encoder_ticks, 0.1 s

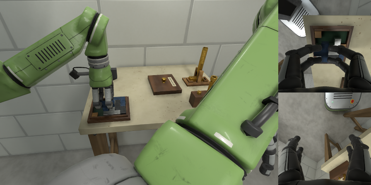R joints 7 -39 77 79 108 161 11, 393 -236 106, 0 0 -100, 0 100 0, 126, tips 18 -74 147, 18 74 147, -18 74 147, -18 -74 147. L joints -14 -41 58 96 120 148 0, 340 129 49, 0 -1 -100, 70 71 0, 13, tips 18 15 130, 18 -14 130, -18 -14 131, -18 15 131. Torso joints 685. Base. Camera 112 -220 383, 62 53 -58, 65 -76 0
2129,1607,2925,2946,3279,3885,2174,126,18,-74,147,18,74,147,-18,74,147,-18,-74,147,1884,1578,2711,3143,3415,3735,2046,13,18,15,130,18,-14,130,-18,-14,131,-18,15,131,685,0,0,2048

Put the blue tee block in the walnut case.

2129,1607,2928,2945,3278,3885,2173,126,18,-74,147,18,74,147,-18,74,147,-18,-74,147,1902,1538,2707,3170,3427,3712,2049,0,18,9,127,18,-4,125,-18,-3,124,-18,3,125,684,0,0,2048
